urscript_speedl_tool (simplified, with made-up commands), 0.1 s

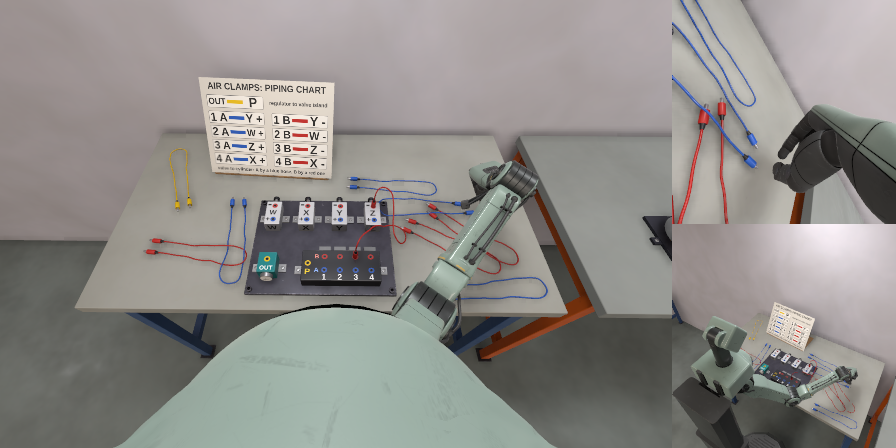R 432 696 564, 37 93 6, -9 -2 100, 0, tips 20 42 147, 22 69 148, 8 52 87, -13 48 78. Base. Head 0 56. Camera 782, 0 83 56, 100 0 0

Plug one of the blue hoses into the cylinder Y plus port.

speedl(in_tool([0.090, -0.007, 0.037, 0.00, -0.78, -0.01]), a=5)
rq_move(237)
set_thumb([-0.009, -0.028, 0.012])
set_index([-0.016, 0.034, 0.016])
set_middle([0.000, 0.000, 0.000])
set_ring([0.000, 0.000, 0.000])
set_base([0.000, 0.000, 0.00])
set_head([0.00, 0.00])
